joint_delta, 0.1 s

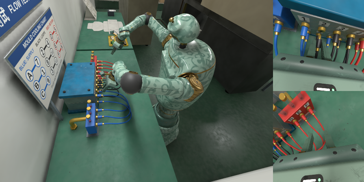R joints 127 60 -117 119 -132 88 -128, 521 -308 206, 45 -14 -88, -29 -96 0, 34. L joints 116 15 -119 104 -137 81 -96, 553 64 132, 54 9 -84, 17 -99 0, 17. Torso joints 295. Base. Camera 394 666 790, -8 -67 -74, -100 2 9

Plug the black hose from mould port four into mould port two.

L497501502481508489481483 B500500500
